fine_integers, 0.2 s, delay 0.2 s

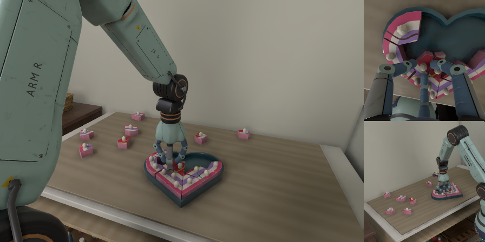R 85 -443 61, 2 -2 -100, -100 -10 -2, 31, tips 0 -27 146, 19 11 146, -19 11 145. Base. Camera -280 -14 452, 55 -73 -40, -79 -61 2
8466,-44266,6063,23266,-21078,386,3116,0,-2662,14613,1900,1148,14580,-1900,1095,14542,0,0,0

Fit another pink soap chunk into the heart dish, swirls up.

13348,-44744,8145,24406,-19771,289,2428,0,-2022,14670,1715,1044,14639,-1719,986,14603,0,-1,3
